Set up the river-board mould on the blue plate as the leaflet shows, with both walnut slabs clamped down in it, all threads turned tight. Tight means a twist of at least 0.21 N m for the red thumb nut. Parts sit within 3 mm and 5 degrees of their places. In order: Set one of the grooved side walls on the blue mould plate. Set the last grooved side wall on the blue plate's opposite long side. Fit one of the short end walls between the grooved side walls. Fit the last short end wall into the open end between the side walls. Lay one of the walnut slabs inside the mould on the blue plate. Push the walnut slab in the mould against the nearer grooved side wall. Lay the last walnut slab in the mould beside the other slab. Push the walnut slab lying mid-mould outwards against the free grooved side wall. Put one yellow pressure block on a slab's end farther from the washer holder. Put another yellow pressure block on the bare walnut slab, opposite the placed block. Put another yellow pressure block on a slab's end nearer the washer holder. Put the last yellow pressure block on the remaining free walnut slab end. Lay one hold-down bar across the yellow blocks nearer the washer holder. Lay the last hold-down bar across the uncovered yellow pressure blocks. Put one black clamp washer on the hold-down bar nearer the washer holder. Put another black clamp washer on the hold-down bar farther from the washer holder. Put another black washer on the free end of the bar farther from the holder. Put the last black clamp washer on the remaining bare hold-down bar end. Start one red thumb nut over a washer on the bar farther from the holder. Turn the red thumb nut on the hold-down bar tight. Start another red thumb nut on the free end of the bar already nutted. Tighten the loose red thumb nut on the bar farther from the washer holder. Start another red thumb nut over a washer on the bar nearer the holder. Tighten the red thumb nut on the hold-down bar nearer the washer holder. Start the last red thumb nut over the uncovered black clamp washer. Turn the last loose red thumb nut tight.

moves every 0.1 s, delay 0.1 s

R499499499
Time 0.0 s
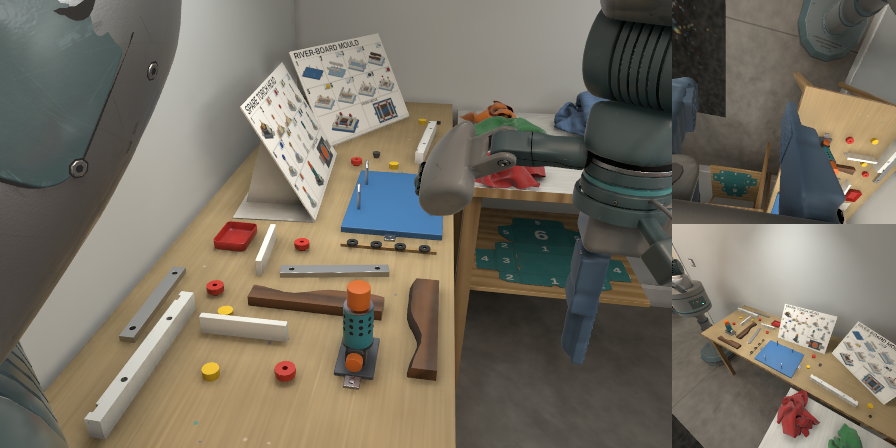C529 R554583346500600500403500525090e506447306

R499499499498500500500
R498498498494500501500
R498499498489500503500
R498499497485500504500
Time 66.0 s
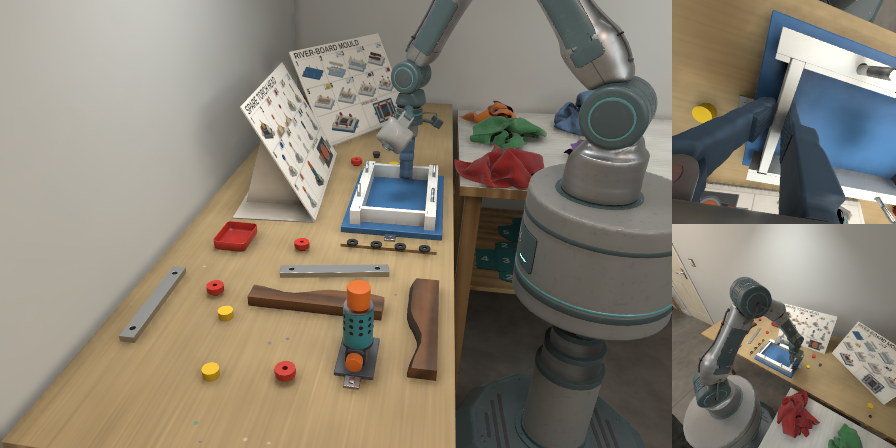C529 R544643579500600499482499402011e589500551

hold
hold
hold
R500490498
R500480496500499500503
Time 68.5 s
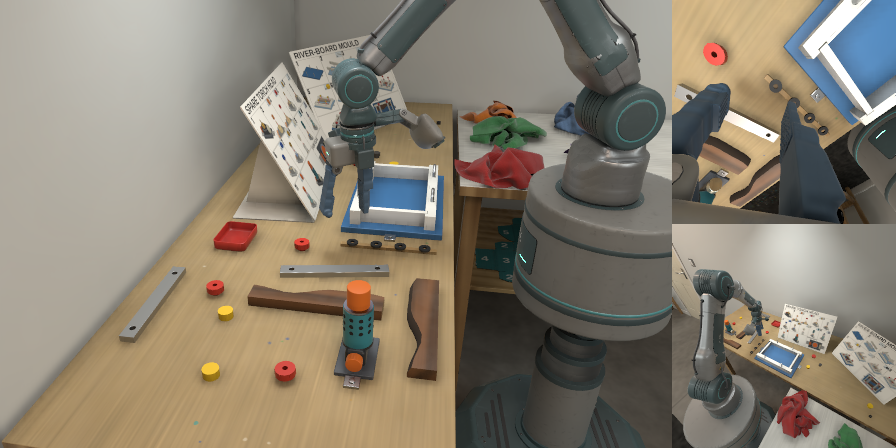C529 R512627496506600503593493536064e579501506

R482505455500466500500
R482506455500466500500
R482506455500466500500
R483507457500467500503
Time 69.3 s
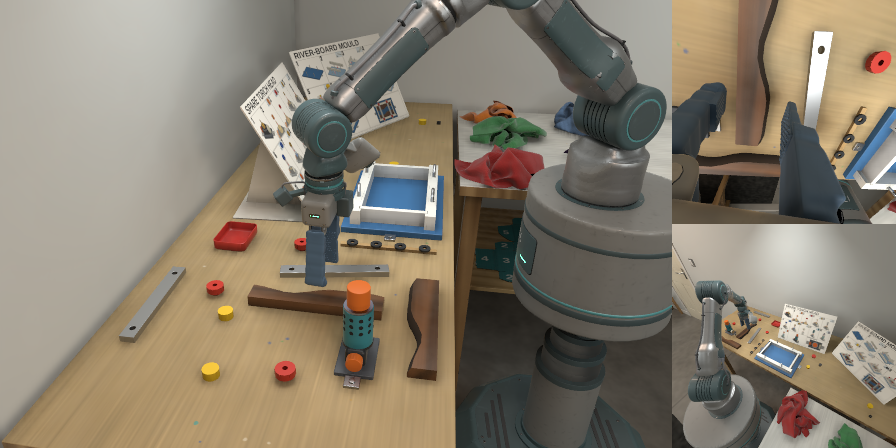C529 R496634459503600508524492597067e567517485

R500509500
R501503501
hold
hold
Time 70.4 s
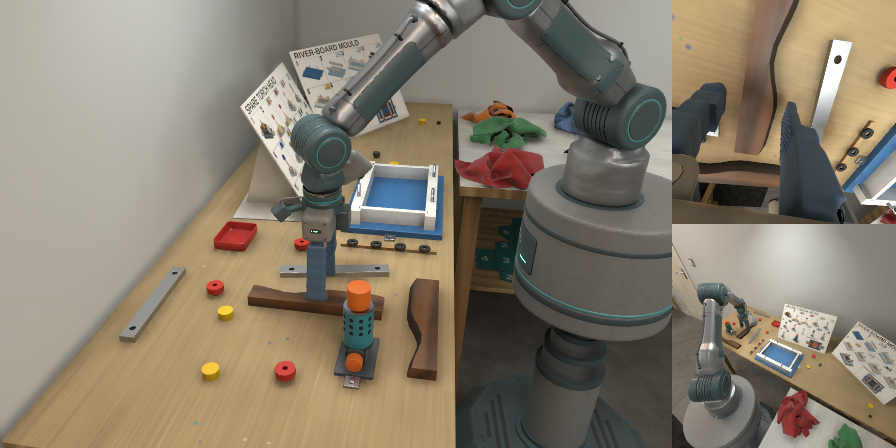C529 R496638457501600508519492598067e566519484

R502499501
hold
hold
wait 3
R502507500
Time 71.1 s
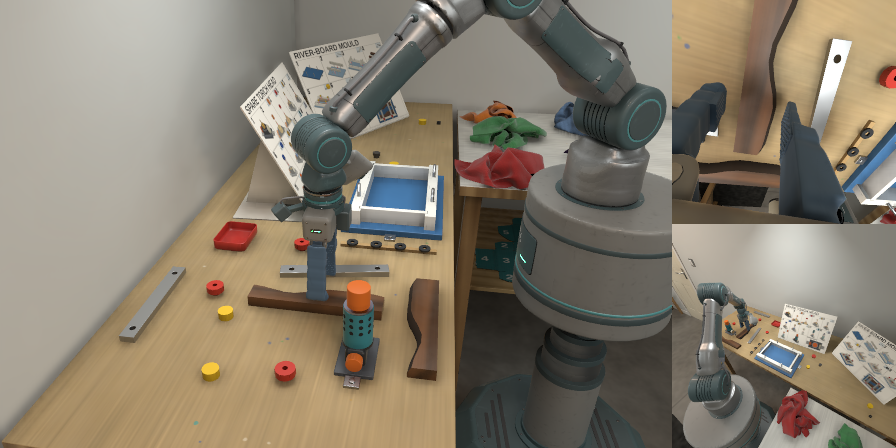C529 R496638457501600508519492598067e566519484

R504516499
R505521499
R504519499
R503513498
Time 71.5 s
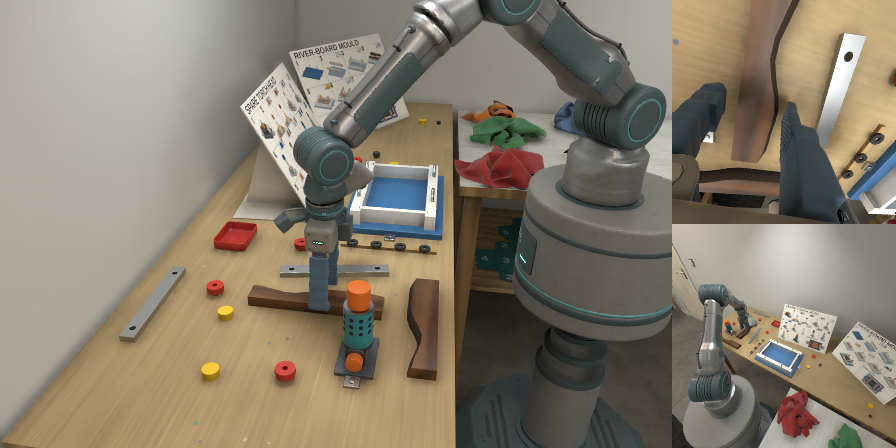C529 R497644457502600508519491598067e564522483

R501506497
hold
R501499500
R501499501499500500460
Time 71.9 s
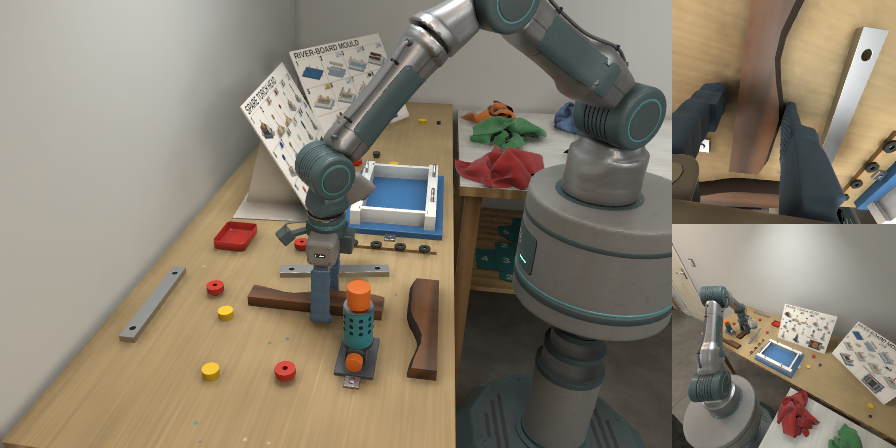C529 R497648456502600508519491598067e563524481

R501499501499500500460
R501499501500500500460
R501499501500500500460
R501499501500500500490
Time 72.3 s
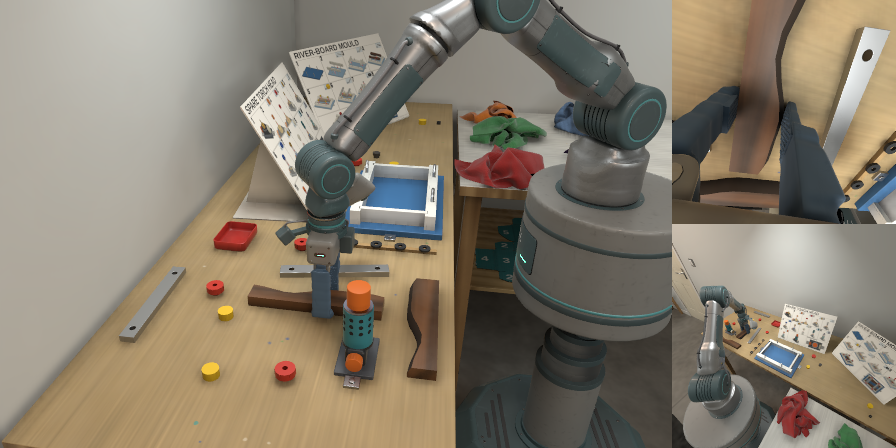C529 R497648456502600508519492598051e563524482

R501499501500500500490
R501499501500500500490
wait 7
R502487502500501500500
R503476505500502500500
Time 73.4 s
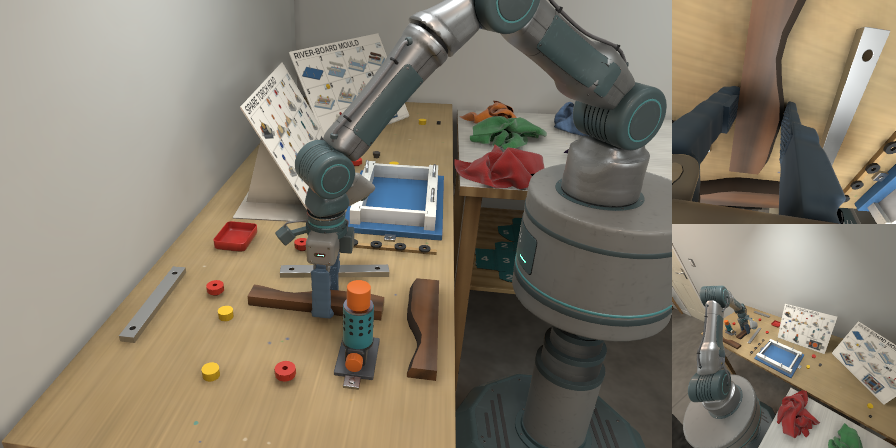C529 R497649456502600507518493598051e563524482

R507474514500506501500
R512479524500511500500
R516480534500517500500
R519480541500521500500
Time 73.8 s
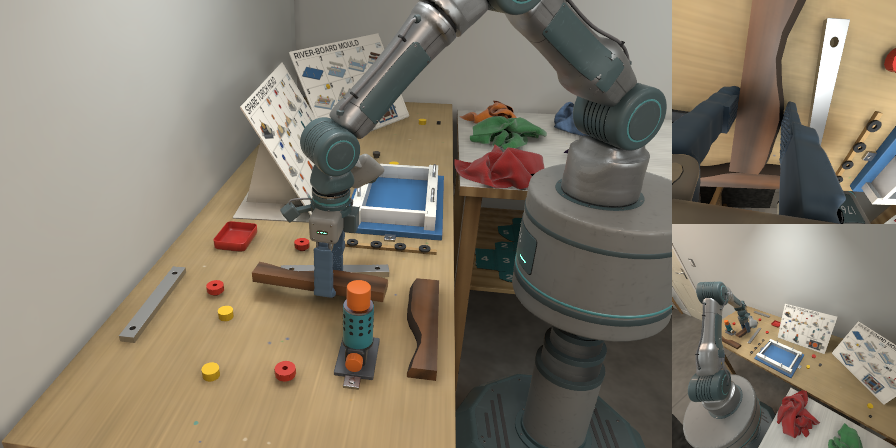C529 R500640461502600507528493596051e567516486

R521481545500522500500
R522482546500522499500
R522484546501522499500
R522485546501523499500
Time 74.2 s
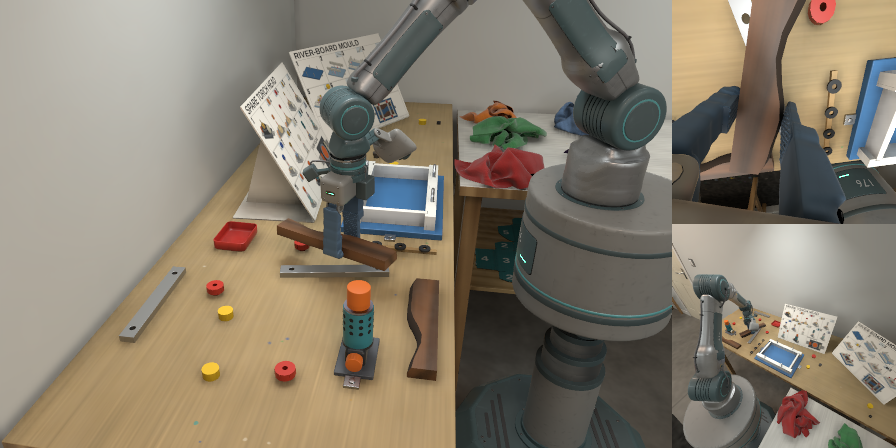C529 R508632480504600506557493582051e574505497

R522487547500523500500
R522488547500523500500
R523490547501523499500
R522491547501523499500
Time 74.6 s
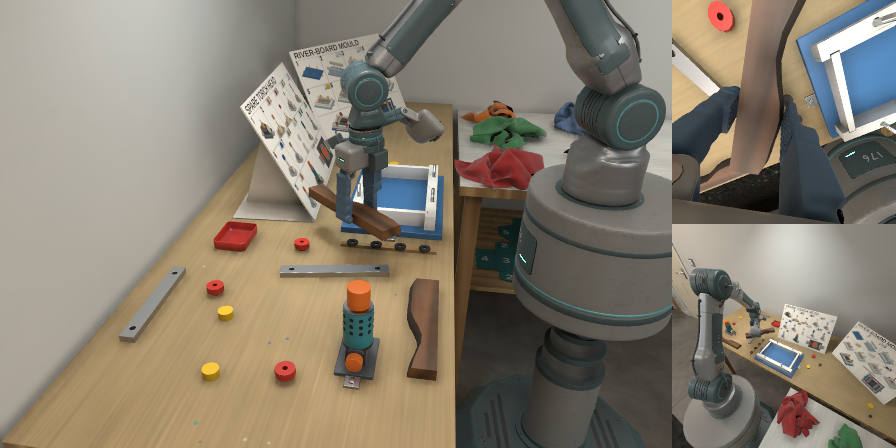C529 R518627500506600504582493557051e582498508

R522493548500523500500
R522495548500523500500
R523497548501524500500
R522498547501523499500
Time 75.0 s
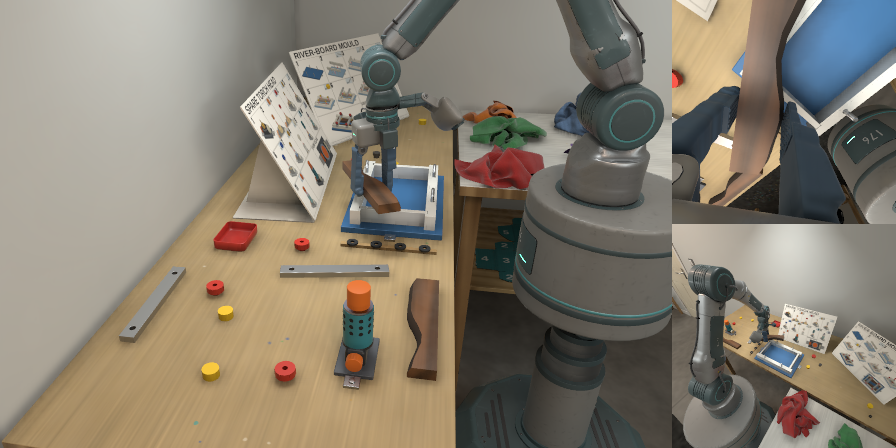C529 R527625521507600501597493524051e589493518

R521499544501522500500
R519502540501520500500
R514509530501514500500
R508516519501509500500
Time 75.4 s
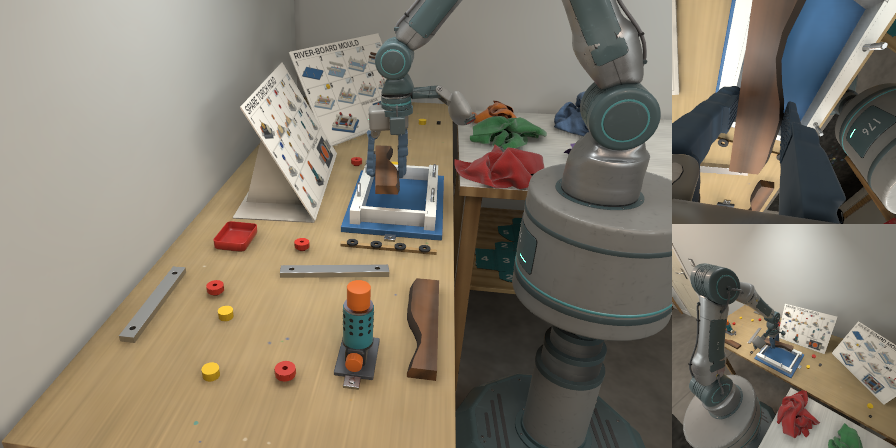C529 R536625540507600499599493491051e594491527

R504520508
R502519502500501500500
R501511500500500500500
R501503500
